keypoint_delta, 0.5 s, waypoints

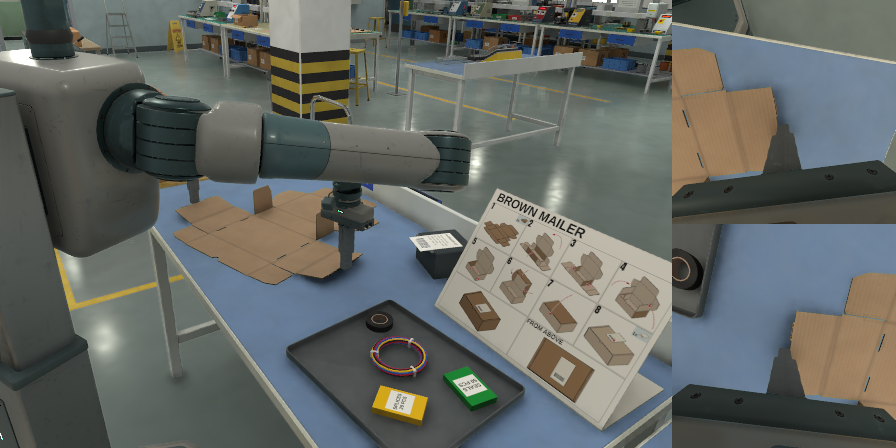R 35 651 1123, 1 100 -1, -77 1 64, 0. L -444 652 1522, -1 100 1, -77 -1 64, 0. Base. Camera 684, 1 43 90, 100 -1 0

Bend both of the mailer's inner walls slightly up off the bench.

R490463508472501524472495524 L510463489525502481531494475 B500500500
